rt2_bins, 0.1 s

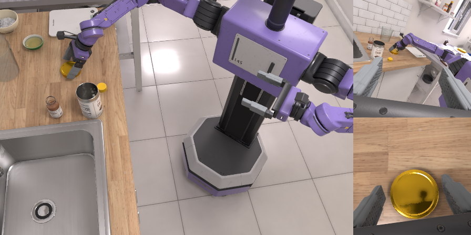R 469 -637 31, 46 -34 -82, -60 -80 0, 94. L 349 70 323, 5 -100 -7, -98 -7 19, 94. Camera 983 172 1079, -46 -26 -85, -57 82 6

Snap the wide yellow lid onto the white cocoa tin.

0 128 128 127 128 128 128 0 128 128 128 128 128 128 0
